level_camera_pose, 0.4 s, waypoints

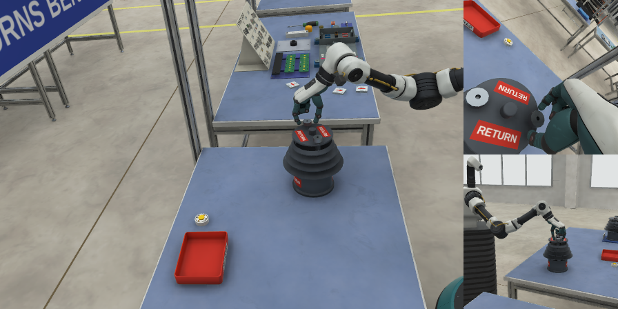R 162 698 1192, 0 100 0, -100 0 2, 23, tips 15 21 124, 15 73 125, 6 43 69, -10 41 61, -22 41 55. Base. Camera 923, -7 56 83, 99 12 0
R541674548500600500400500502023t500500500i500500500m500500500r500500500l500500500 B500500500

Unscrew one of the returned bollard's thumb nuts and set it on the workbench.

R540675548500600500436500577023i500499500m500501504r500499505l500499504
